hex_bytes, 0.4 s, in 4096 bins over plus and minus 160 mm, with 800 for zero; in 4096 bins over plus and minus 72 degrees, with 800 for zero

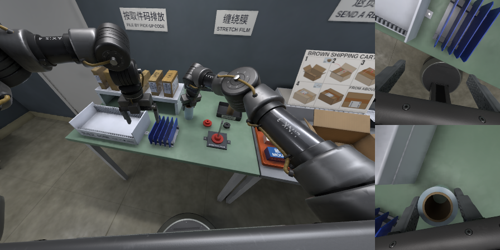R 6 513 617, -13 94 31, 92 0 40, 59. L -190 384 375, 0 100 0, 100 0 5, 110. Base. Camera 597, 0 74 67, 100 0 0

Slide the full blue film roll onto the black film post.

7F68624797F980080C855800800800800800800000800800800
